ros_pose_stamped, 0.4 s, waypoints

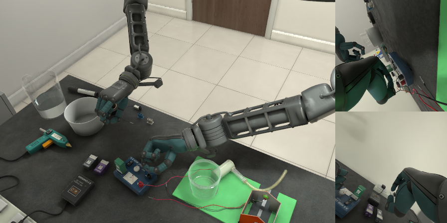R 531 -309 125, 67 0 -74, 74 1 67, 5, tips 18 32 106, 18 61 108, 6 43 74, -10 40 66. L 581 -145 64, 97 -10 -23, 12 99 9, 0, tips 18 -40 106, 19 -50 107, 7 -45 65, -10 -42 58. Base. Camera 902 185 740, -57 -42 -70, -53 84 -7
right_pose: {position: {x: 0.5310, y: -0.3086, z: 0.1247}, orientation: {x: 0.655, y: 0.664, z: 0.254, w: 0.256}}
right_gripper: {position: 0.0049}
right_thumb: {thumb_x: 0.0178, thumb_y: 0.0324, thumb_z: 0.1061}
right_index: {index_x: 0.0181, index_y: 0.0614, index_z: 0.1075}
right_middle: {middle_x: 0.0063, middle_y: 0.0433, middle_z: 0.0744}
right_ring: {ring_x: -0.0098, ring_y: 0.0401, ring_z: 0.0661}
left_pose: {position: {x: 0.5805, y: -0.1447, z: 0.0644}, orientation: {x: 0.076, y: 0.781, z: -0.003, w: 0.620}}
left_gripper: {position: 0.0000}
left_thumb: {thumb_x: 0.0176, thumb_y: -0.0396, thumb_z: 0.1060}
left_index: {index_x: 0.0193, index_y: -0.0502, index_z: 0.1075}
left_middle: {middle_x: 0.0068, middle_y: -0.0448, middle_z: 0.0654}
left_ring: {ring_x: -0.0098, ring_y: -0.0419, ring_z: 0.0580}
base: {forward: 0.0000, left: 0.0000, turn_left: 0.000}

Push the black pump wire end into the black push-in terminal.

right_pose: {position: {x: 0.5311, y: -0.3087, z: 0.1247}, orientation: {x: 0.654, y: 0.665, z: 0.254, w: 0.257}}
right_gripper: {position: 0.0055}
right_thumb: {thumb_x: 0.0180, thumb_y: 0.0326, thumb_z: 0.1062}
right_index: {index_x: 0.0182, index_y: 0.0619, index_z: 0.1078}
right_middle: {middle_x: 0.0063, middle_y: 0.0433, middle_z: 0.0746}
right_ring: {ring_x: -0.0099, ring_y: 0.0401, ring_z: 0.0656}
left_pose: {position: {x: 0.5821, y: -0.1458, z: 0.0538}, orientation: {x: 0.076, y: 0.781, z: -0.002, w: 0.620}}
left_thumb: {thumb_x: 0.0185, thumb_y: -0.0436, thumb_z: 0.1040}
left_index: {index_x: 0.0204, index_y: -0.0465, index_z: 0.1053}
left_middle: {middle_x: 0.0069, middle_y: -0.0436, middle_z: 0.0676}
left_ring: {ring_x: -0.0098, ring_y: -0.0419, ring_z: 0.0601}
